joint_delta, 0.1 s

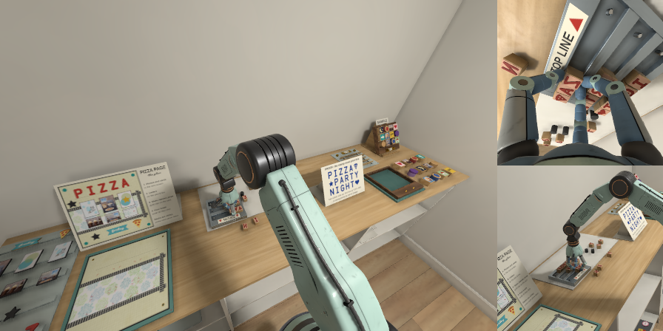R joints -7 46 85 -6 42 14, 572 59 47, 3 -5 -100, 100 -5 3, 20, tips 0 -34 145, 8 5 145, -8 5 147. Torso joints 311. Base. Camera 49 177 736, 73 -30 -62, -38 -93 0

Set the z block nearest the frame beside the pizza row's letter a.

R500500500500500500508t500488500i506503500m494503500
